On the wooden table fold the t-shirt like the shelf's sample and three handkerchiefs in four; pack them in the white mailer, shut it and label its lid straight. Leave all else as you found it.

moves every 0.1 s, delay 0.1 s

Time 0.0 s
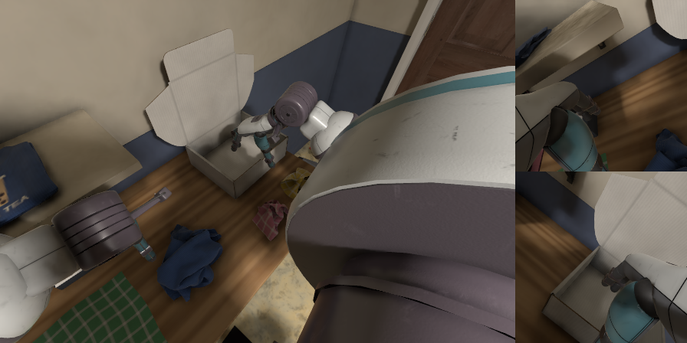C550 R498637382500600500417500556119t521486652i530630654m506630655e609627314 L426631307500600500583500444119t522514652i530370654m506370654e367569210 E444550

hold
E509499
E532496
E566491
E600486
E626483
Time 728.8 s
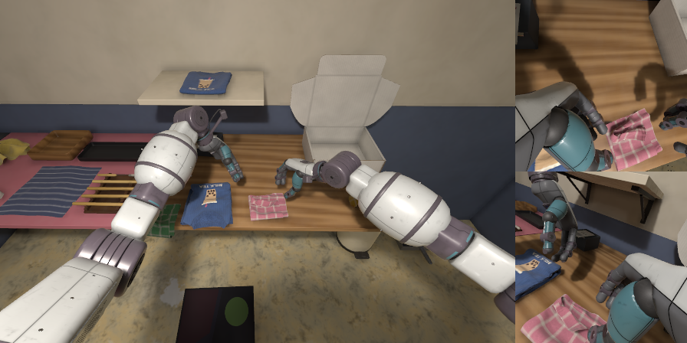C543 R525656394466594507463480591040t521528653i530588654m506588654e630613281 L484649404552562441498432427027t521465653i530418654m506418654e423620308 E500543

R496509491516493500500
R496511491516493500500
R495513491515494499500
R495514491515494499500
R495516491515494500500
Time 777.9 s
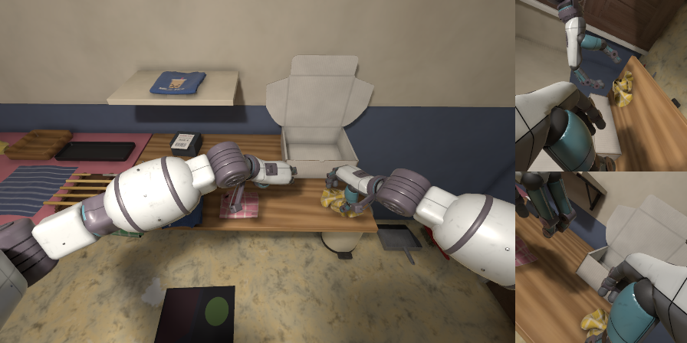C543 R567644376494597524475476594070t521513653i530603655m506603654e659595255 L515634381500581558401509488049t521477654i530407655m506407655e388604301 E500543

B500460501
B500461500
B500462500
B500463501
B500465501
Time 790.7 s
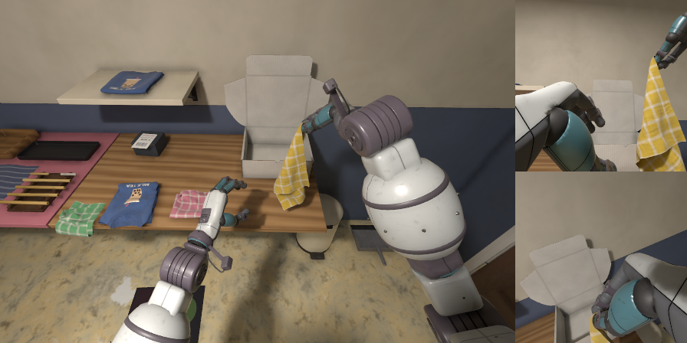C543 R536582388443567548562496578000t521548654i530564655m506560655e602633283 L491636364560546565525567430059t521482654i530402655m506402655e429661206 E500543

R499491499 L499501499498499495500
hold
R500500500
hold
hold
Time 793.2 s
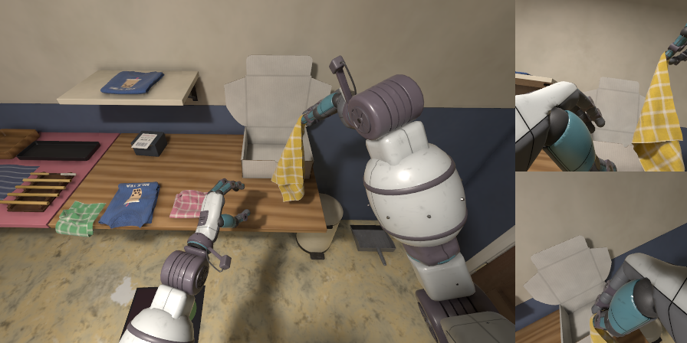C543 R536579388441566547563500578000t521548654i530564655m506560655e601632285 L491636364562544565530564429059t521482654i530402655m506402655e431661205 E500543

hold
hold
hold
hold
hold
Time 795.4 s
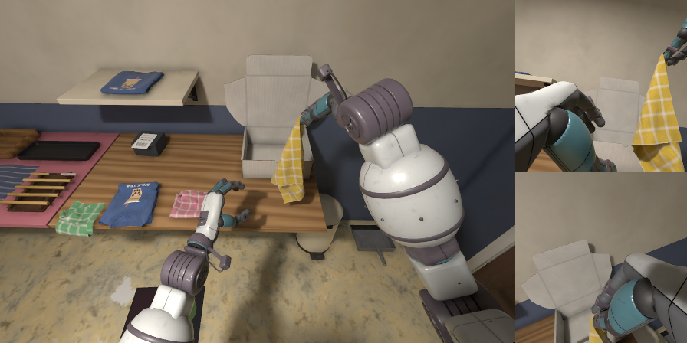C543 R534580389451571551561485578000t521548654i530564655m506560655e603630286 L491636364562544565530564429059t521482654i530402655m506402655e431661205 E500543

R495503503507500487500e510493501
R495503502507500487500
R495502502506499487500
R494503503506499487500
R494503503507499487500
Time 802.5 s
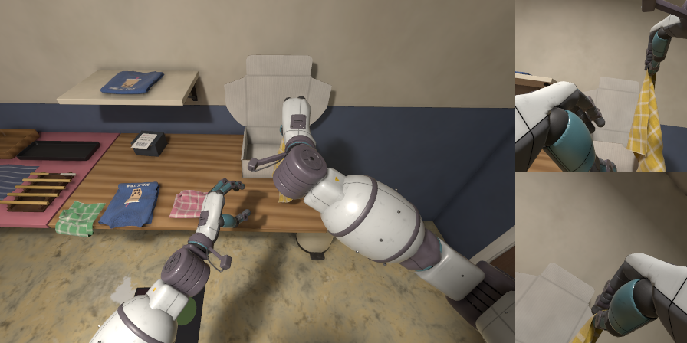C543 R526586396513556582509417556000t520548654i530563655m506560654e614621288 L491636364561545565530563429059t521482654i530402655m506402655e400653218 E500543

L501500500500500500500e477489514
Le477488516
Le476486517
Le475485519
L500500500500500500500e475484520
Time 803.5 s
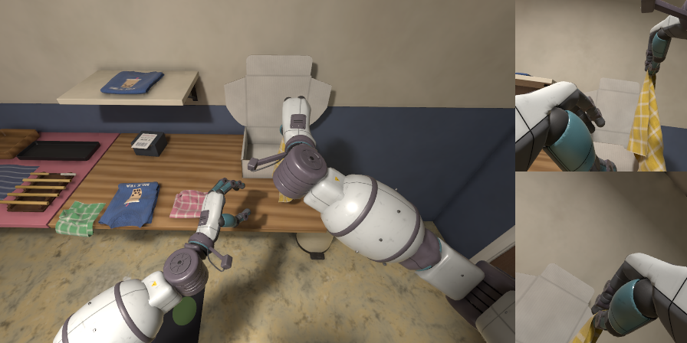C543 R526586396513556582509417556000t520548654i530563655m506560654e614621288 L491636364561544566530564429059t521482654i530402655m506402655e376637238 E500543

L501500500e481478525
Le482477526
L500500500t501498500i500501500m500501500e483477525
L502500501499499499500t501494500i500504500m500505500e492486519
L505499501498497497500i500505500m500506500e503499511
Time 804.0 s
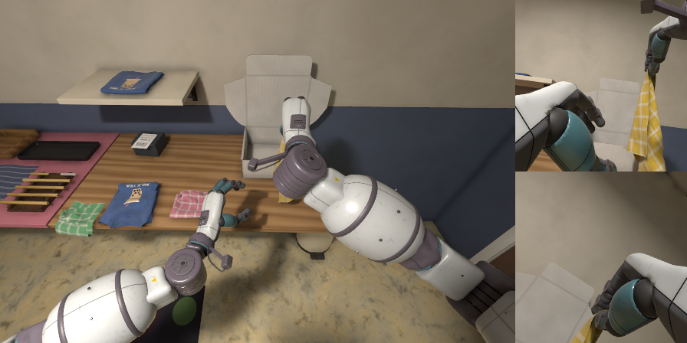C543 R526586396513556582509417556000t520548654i530563655m506560654e614621288 L491636364561544566531563429056t521480654i530403655m506403655e368627250 E500543

L509501501497493495500i500505500m500506500e515512504
L512500502495490493500i500502499m500501499e525521503
L515499502494488492500t500493499i500505499m500502499e531525502
L515501502494488492500t500499500i500501500
L515500502494488492500t500496499i500503500m500503500
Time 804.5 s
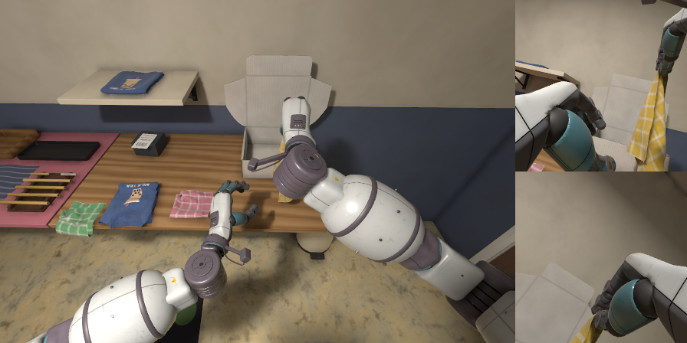C543 R526586396513556582509417556000t520548654i530563655m506560654e614621288 L497636365555543572550552431043t522473653i530410654m506409654e380636251 E500543

L514501502494488492500t500503500i500499500m500500501
L515500503494487492500
R500500500 L515499503494487492500m500499500
L515499503494487492500e544521503
L515500502494488492500e544518504
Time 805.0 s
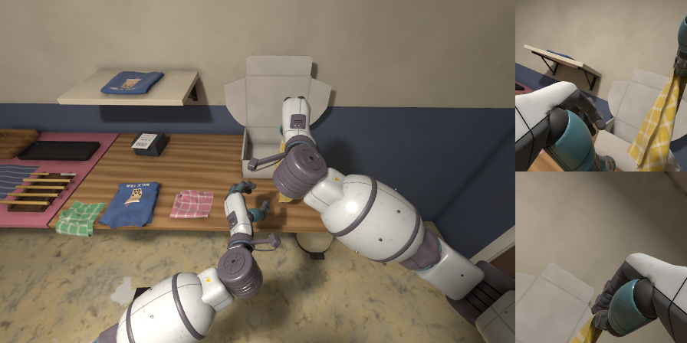C543 R526586396513556582509417556000t520548654i530563655m506560654e614621288 L504636367545544578571536439046t522475653i530409654m506409654e402649252 E500543

L515500503494488491500e546517503
L515500503494488491500e548515502
L515500503494487492500e548513502
L515499503494487492500e544508508
L513500502495490493500e534504511
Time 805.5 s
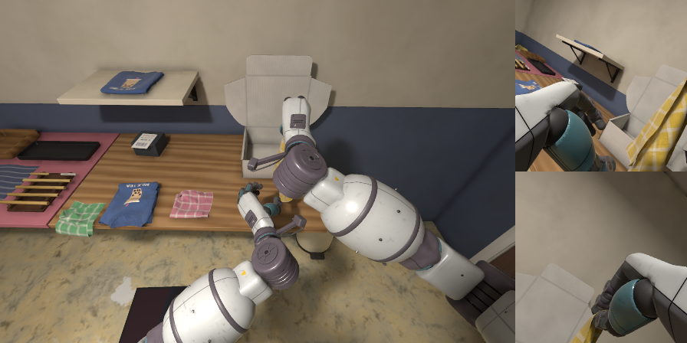C543 R526586396513556582509417556000t520548654i530563655m506560654e614621288 L511636369534546582587517454046t522475653i530409654m506409654e425656254 E500543

L509499502496493496500e524502508
L504501501497496498500
hold
hold
hold
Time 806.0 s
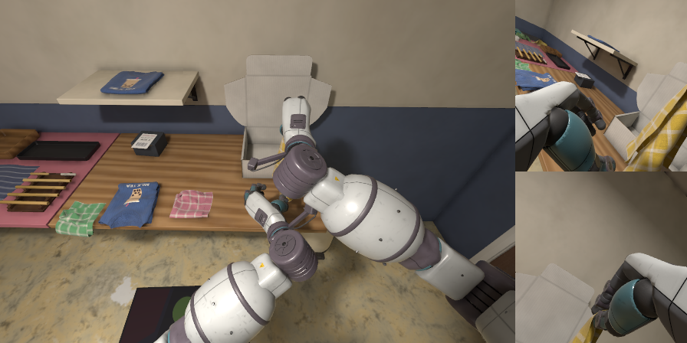C543 R526586396513556582509417556000t520548654i530563655m506560654e614621288 L514636369531548582591512459046t522475653i530409654m506409654e432656255 E500543

hold
hold
L500500501i500499500
L502501503t500496500i500502500m500504500
L503502506t500495500i500506500m500505500
L505503510i500509500
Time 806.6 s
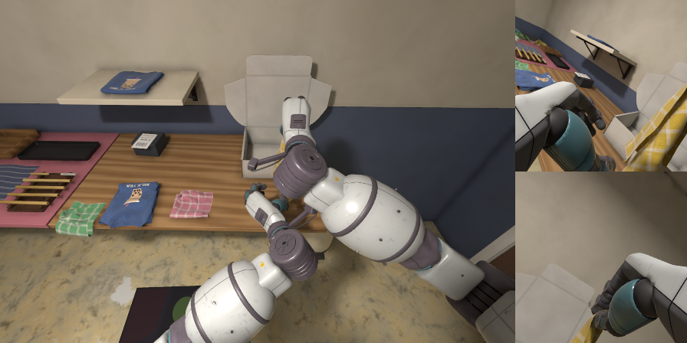C543 R526586396513556582509417556000t520548654i530563655m506560654e614621288 L514636370531548582590512459041t522473653i530411654m506412654e433656256 E500543

L506505514t499496500i500503500m500505500
L507506515t499497500i500503500e507497510
L507506515t500497500e506497510
L506505514e507497510
L506505514t501500500i500499500e507498509
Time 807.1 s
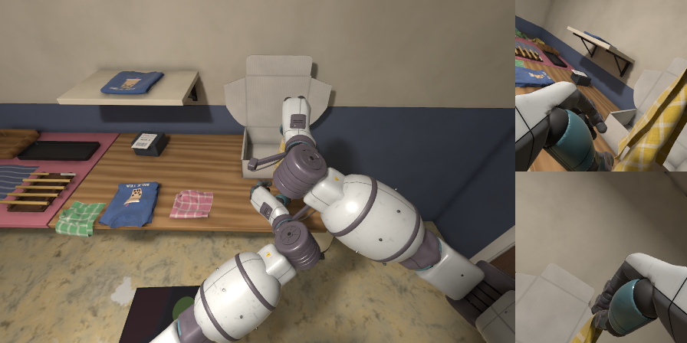C543 R526586396513556582509417556000t520548654i530563655m506560654e614621288 L518639378531548582591512459031t521468653i530416654m506417654e437655261 E500543

L506504515t500499500i500499500e507497509
L505504516t500494499i500503500m500502500e507497509
L502504516t500499500i500500501m500501500e505497509
L500505516i500499500e503497508
L499503516i500500501m500499500e503496509
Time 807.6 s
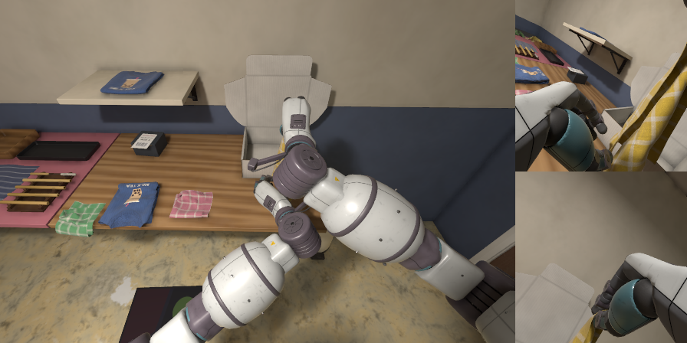C543 R526586396513557582509418556000t520548654i530563655m506560654e614621288 L520641386531548582591512459028t522466653i530416655m506418654e440653265 E500543

L500502516i500501500e503496509
L500502513e502497508
L500501510
hold
L500500501
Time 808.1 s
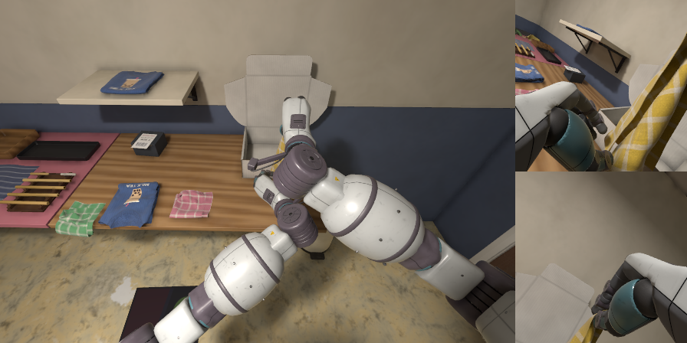C543 R526586396513556582509417556000t520548654i530563655m506560654e614621288 L520642392531548582591512459029t522467653i530417655m506417654e441652269 E500543

hold
hold
hold
hold
hold
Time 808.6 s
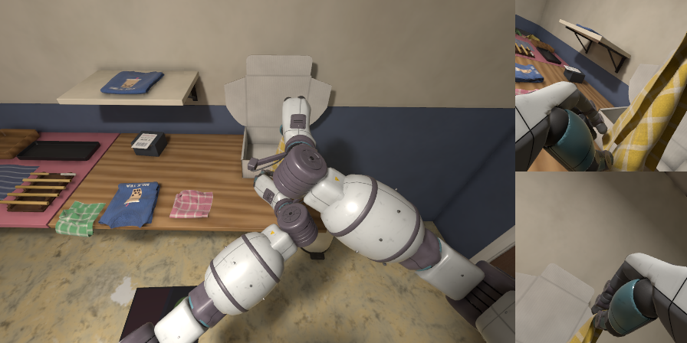C543 R526586396513556582509417556000t520548654i530563655m506560654e614621288 L520642392531548582590512459029t522467653i530417655m506417654e441652269 E500543

hold
hold
hold
hold
hold
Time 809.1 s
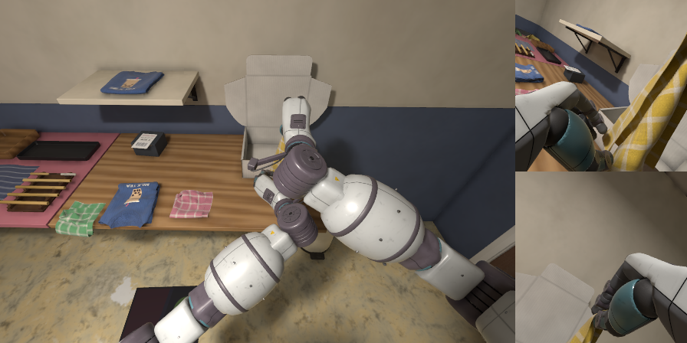C543 R526586396513556582509417556000t520548654i530563655m506560654e614621288 L520642392531548582590512459029t522467653i530417655m506417654e441652269 E500543

hold
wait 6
L500501501t500497500i500504500m500503500
L500501502t500496500i500505500m500505500
Lt500496500i500505500
L500500502t500496500i500506500m500505500
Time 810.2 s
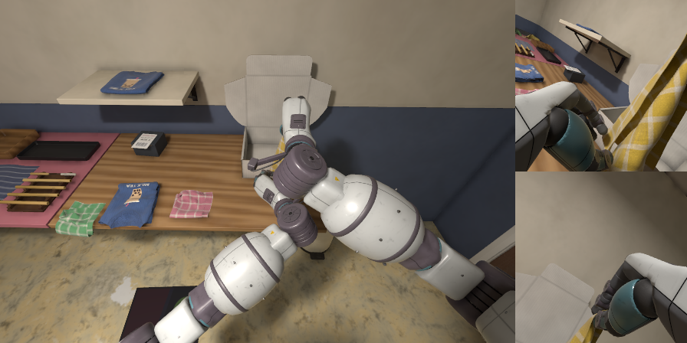C543 R526586396513556582509417556000t520548654i530563655m506560654e614621288 L520642392531548582590512459023t522464653i530421655m506421654e441652269 E500543

L500501502t500496500i500506500m500505500
L500501502i500506500m500505500
L501501502t499496500i500506500m500505500
L501500502t499496500i500506500m500505500
L500500502t500496500i500506500m500505500
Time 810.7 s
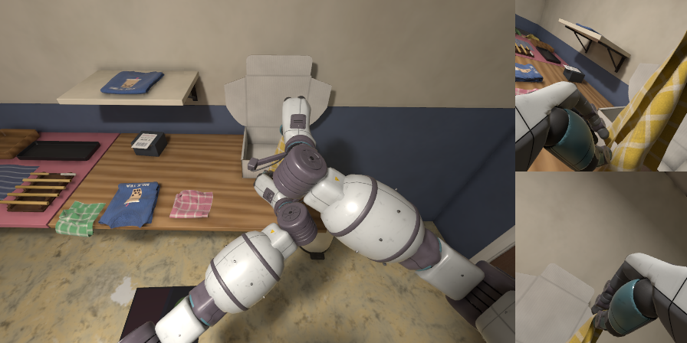C543 R526586396513556582509417556000t520548654i530563655m506560654e614621288 L520643393531548582590512459010t521459653i530429655m506428654e441652269 E500543

Lt500496500i500507500m500505500
Lt500496500i500507499m500505500
Lt500496500i500506499m500505500
Lt500496500m500505500
Lt500494500m500505500
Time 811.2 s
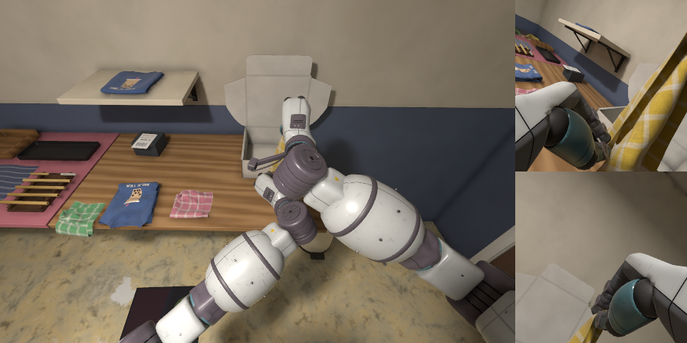C543 R526586396513556582509417556000t520548654i530563655m506560654e614621288 L520643394531548582590512459000t521454654i530437655m506435655e441652269 E500543

Lt500494500
Lt500493499
hold
Lt501490497i499508497m500502499
Lt502486495i499511496m501504498
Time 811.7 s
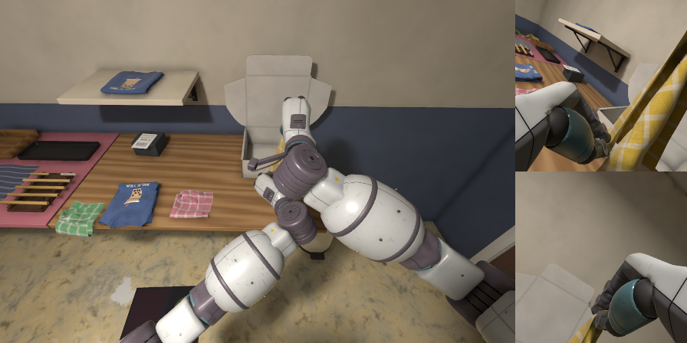C543 R526586396513556582509417556000t520548654i530563655m506560654e614621288 L520643394531548582590512459000t521452654i530436655m506439655e441652269 E500543

Lt502482494i499513495m501505497
hold
Lt503485495
hold
hold
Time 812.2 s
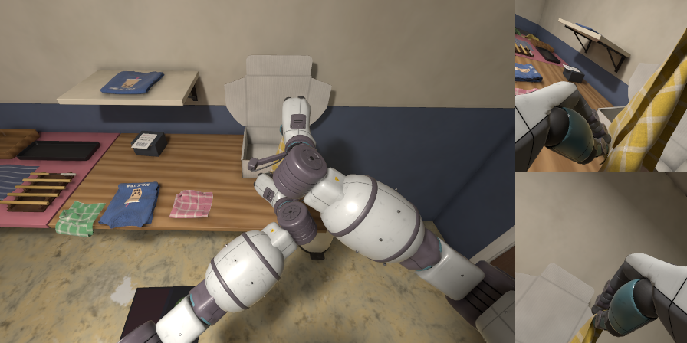C543 R526586396513556582509417556000t520548654i530563655m506560654e614621288 L520643394531548582590512459000t520449653i530438655m506440654e441652269 E500543

hold
hold
hold
hold
hold
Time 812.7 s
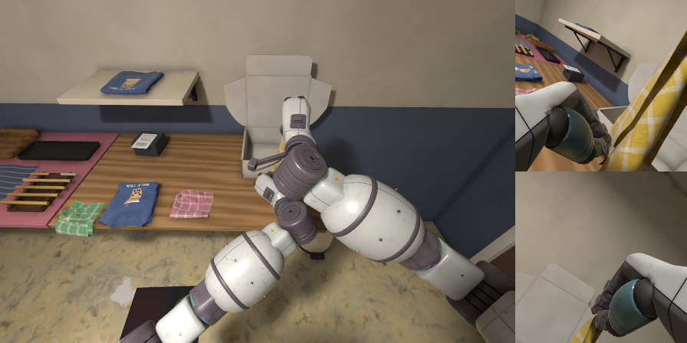C543 R526586396513556582509417556000t520548654i530563655m506560654e614621288 L520643394531548582590512459000t520449653i530438655m506440654e441652269 E500543

hold
Lt501499500i499498500m500496500
Lt501500500i500497500m499495501
Lt502492497i500507497m500503499
Lt502486495i500512496m500507498
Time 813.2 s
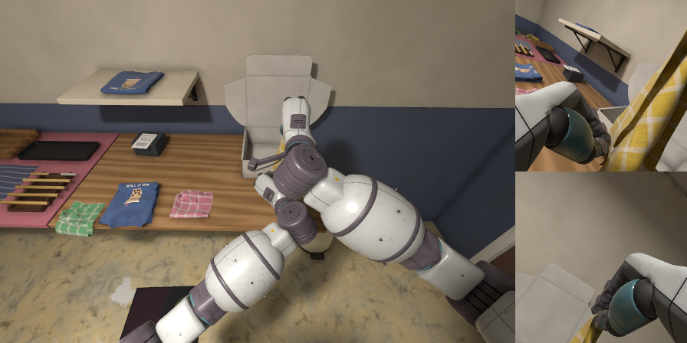C543 R526586396513556582509417556000t520548654i530563655m506560654e614621288 L520643394531548582590512459000t520449653i530435655m506436654e441652269 E500543

Lt503485495i499514496
hold
hold
Li498510496
hold
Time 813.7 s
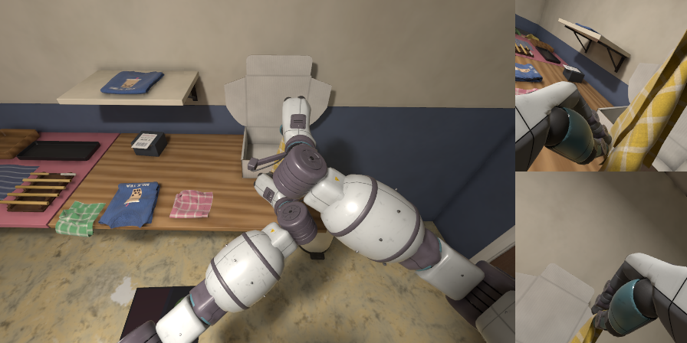C543 R526586396513556582509417556000t520548654i530563655m506560654e614621288 L520643394531548582590512459000t520450653i531440654m506440654e441652269 E500543

hold
Lt502499500i500496501m500495501
Lt502500500i501495501
Lt502496499i500501500m500501500
Lt503490497i500506498m500505499
Lt503484494i499510496m501508497
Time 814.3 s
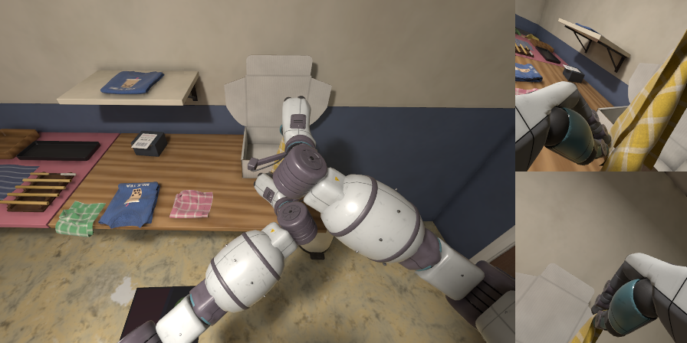C543 R526586396513556582509417556000t520548654i530563655m506560654e614621288 L520643394531548582590512459000t519451654i530438655m505438655e441652269 E500543

Lt504483495i499511496
Lt504484495
hold
hold
L496498499
L492497498
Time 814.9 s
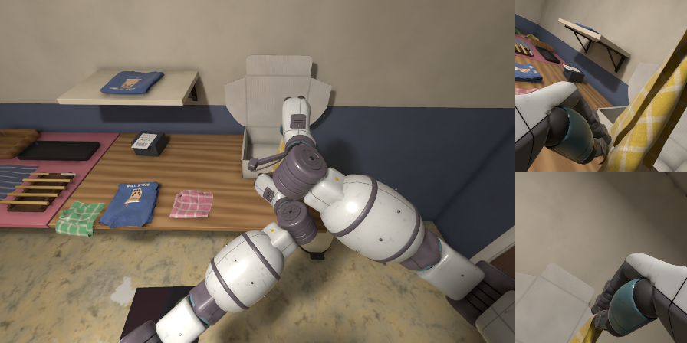C543 R526586396513556582509417556000t520548654i530563655m506560654e614621288 L519642394531548582590512459000t519449653i530439654m506439655e441652269 E500543

L486495496
L483494495e484500496
R500500500500500499500 L480493495e482499497
L480493496t502499500i499497500m500496500e483499496
L481494496t502500500i500496500m499496500e484500495
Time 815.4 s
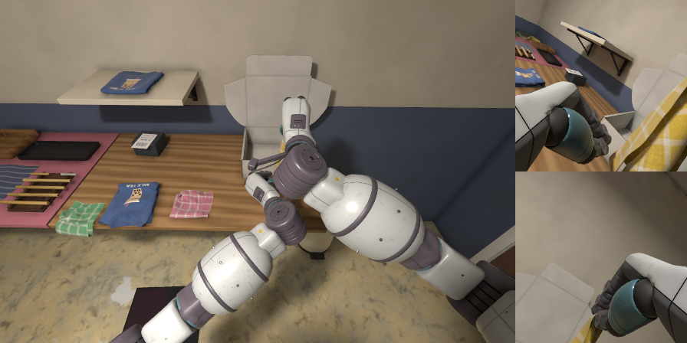C543 R526586396513556582508417556000t520548654i530563655m506560654e614621288 L511640392531548582590512459000t519449653i530438655m506439655e433652267 E500543

L482494496e485500495
L485495497t501499499e487500496
L488496498t501498499i500501500m500501500e491499497
L494498498i500502499m500501499e495500499
R500500500 Lt501497499i500503499
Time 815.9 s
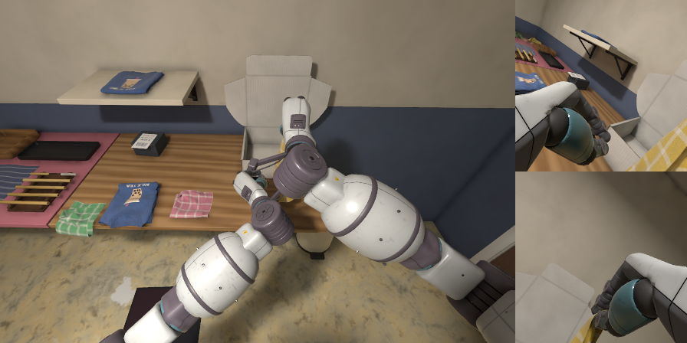C543 R526586396513556582508417556000t520548654i530563655m506560654e614621288 L504637390531548582590512459000t520449653i531435655m505436655e427652265 E500543

Lm501501499
L500499501
hold
hold
hold
hold
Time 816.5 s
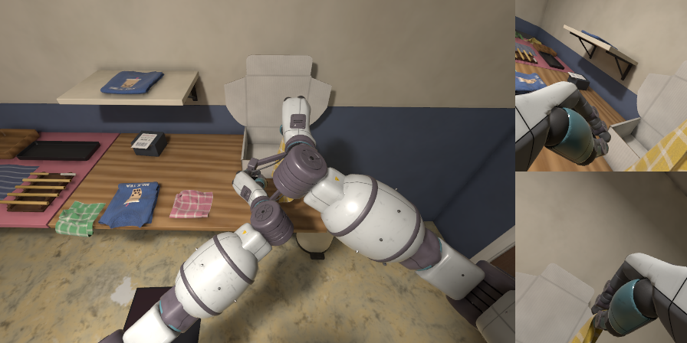C543 R526586396513556582508417556000t520548654i530563655m506560654e614621288 L504637390531548582590512459000t520448653i531435655m506436654e427652265 E500543

hold
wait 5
R500500501497499501500 L500500498t501499500i499500500m500499500
R501499501494499501500 L499500497501501500500t501510501i500491501m499490501
R501497501491499501500 L498499495501502499500t501522501i500482501m500483501
R501497502488498501500 L497499493501503499500t501525500i500479500m500480500
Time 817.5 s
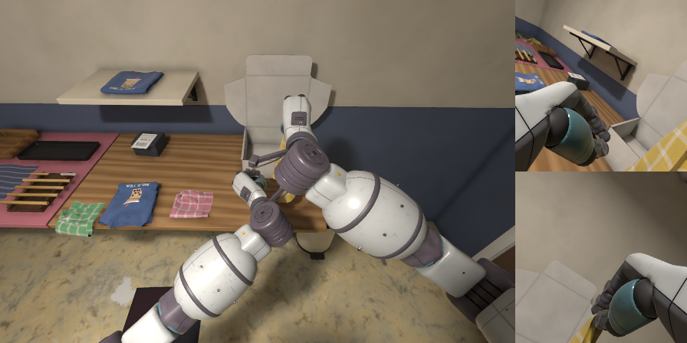C543 R526586396511562577508422562000t520548654i530563655m506560655e614620290 L503637389532547582590512458008t521456653i531428655m506428655e426652264 E500543

R501498502487498501500 L497499492500504499500i500481500m500485500
R501498502487498501500e500486513 L498499492500504499500i499490499m500489499
R501498502487498501500 L497499493501504499500m500494500
R501497503486498501500 L498499492501504499500t501501500
R501499503486498501500 L497500492500504499500
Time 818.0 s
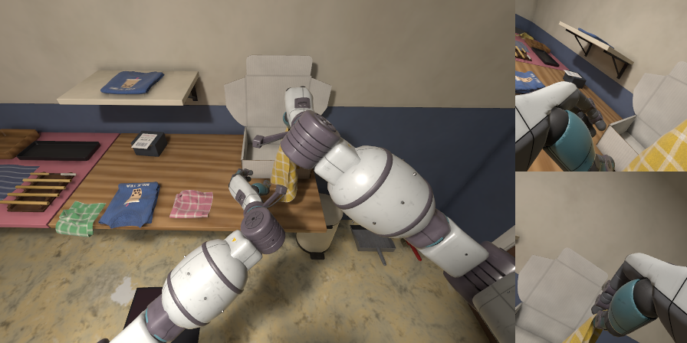C543 R527586397507579561507439579000t520548654i530563655m506561655e613614296 L502637385538546580587511452044t521474653i530410654m506410654e420652260 E500543

R501497503486498501500 L497499493500503500500
R501498502486498501500 L497499493501503500500e486497496
R501497503487498501500 L498499492501504499500
R501498503487498501500 L497499492501504499500
R501498503487498502500 L497499493500504499500
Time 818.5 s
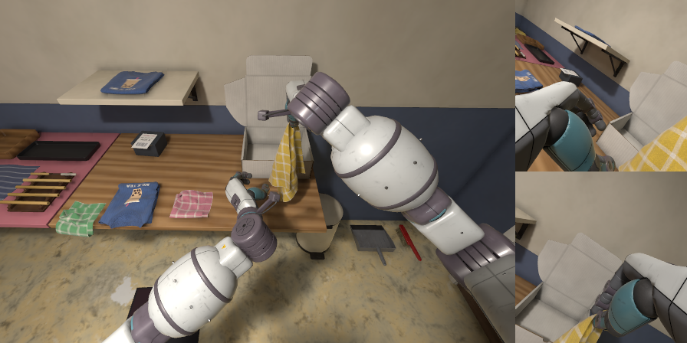C543 R527586397504591540505460591000t520548654i530563655m506561655e610608303 L501636381544545578584510447044t521475653i530410654m506410654e413651258 E500543

R501499503486498502500e495487513 L498499493500503499500
R502499503486498501500 L497499493500503499500
R502498503487497501500 L498499492501504499500
R501499503487498501500 L498499493501504499500
R500499502489498501500 L498499494
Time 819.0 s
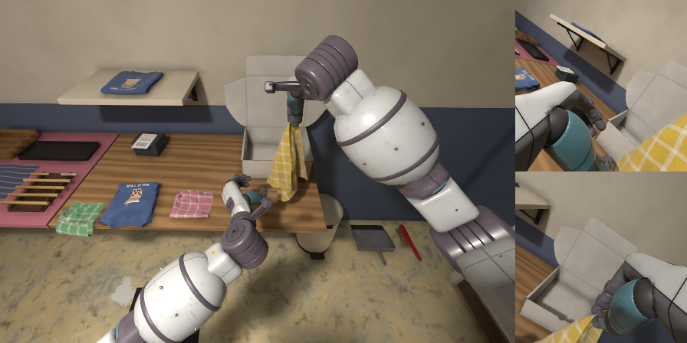C543 R528586398500599517501483599000t520549654i530563655m506561655e606602310 L500636377549543575581509442044t522475653i530410654m506410654e407650254 E500543

R500499502492499501500 L498499496500502500500
R501500501
R500499500499500500500 L500500499
R500499500
hold
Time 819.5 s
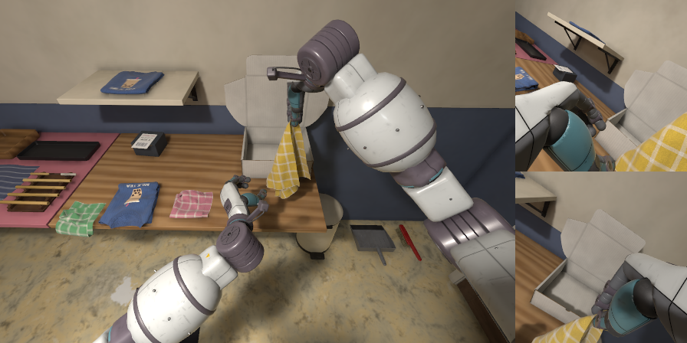C543 R528585398499600510500490600000t520549654i530563655m506561655e604601312 L500635375551543574580509440044t522475653i530410654m506410654e406650253 E500543

hold
hold
hold
hold
hold
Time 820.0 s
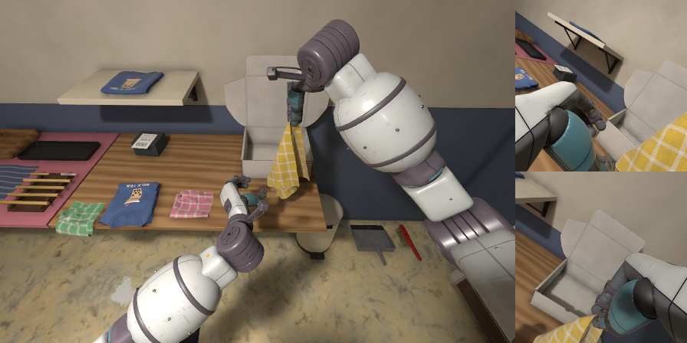C543 R528585398499599510500490599000t520549654i530563655m506561655e604601312 L500635375551543574580509440044t522475653i530410654m506410654e406650253 E500543

hold
hold
hold
hold
hold
hold
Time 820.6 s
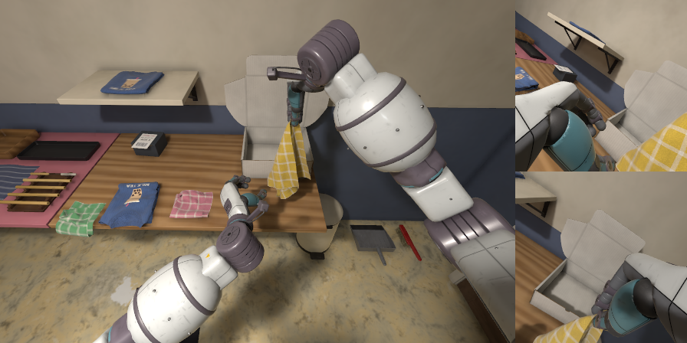C543 R528585398499599510500490599000t520549654i530563655m506561655e604601312 L500635375551543574580509440044t522475653i530410654m506410654e406650253 E500543

hold
hold
hold
hold
hold
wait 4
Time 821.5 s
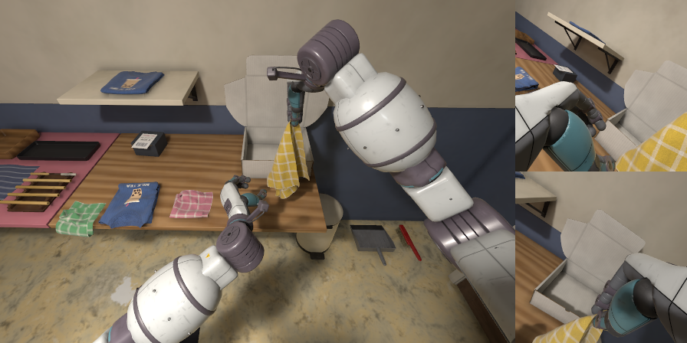C543 R528585398499599510500490599000t520549654i530563655m506561655e604601312 L500635375551543574580509440044t522475653i530410654m506410654e406650253 E500543

hold
hold
hold
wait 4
R500500500500502500500
R500501501500506501500 L501500499500499500500
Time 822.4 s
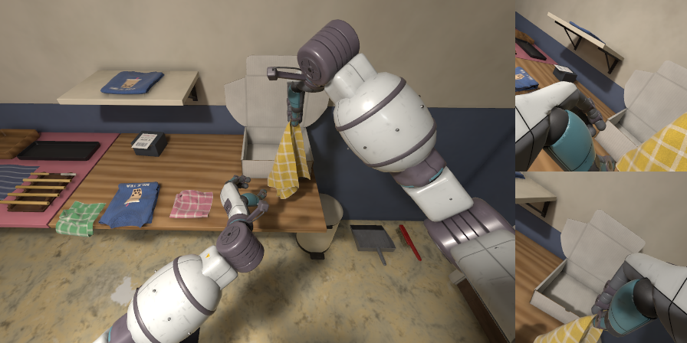C543 R528585398499599510501490599000t520549654i530563655m506561655e604601312 L500635375551543574580509440044t522475653i530410654m506410654e406650253 E500543

R500501501501509502500
R501501501501512503500 L502501498500498500500
R501500501502513503500 L502500498500497500500
R501501502502513502500 L503500498
R501501502501513502500 L502500498500498500500e504502501
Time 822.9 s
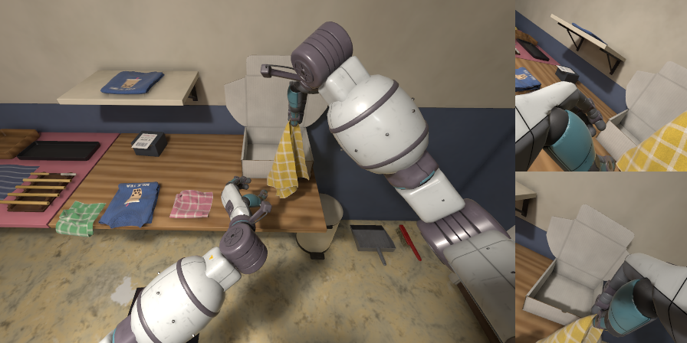C543 R528586399497599513520488597000t520549654i530564655m506561655e600603312 L500635375548543576582509443044t522475653i530410654m506410654e409651253 E500543

R501501502501513503500 L501501498500498500500e504502501
R501500502501513503500 L501501498500497500500e505502500
R501500501502513502500 L502500498e507502499
R501500501502513502500 L503500498500498500500e507502499
R500502501501513502500 L502501498500498500500
